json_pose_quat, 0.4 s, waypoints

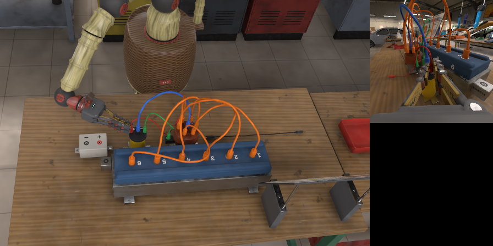R 607 -240 970, 55 83 -12, 84 -55 3, 11. Base. Camera 1589 -351 2262, -59 21 -78, 20 97 11
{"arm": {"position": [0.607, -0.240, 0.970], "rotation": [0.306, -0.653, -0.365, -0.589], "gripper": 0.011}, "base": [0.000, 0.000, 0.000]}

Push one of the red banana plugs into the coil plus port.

{"arm": {"position": [0.606, -0.240, 0.960], "rotation": [0.304, -0.657, -0.365, -0.586], "gripper": 0.000}}
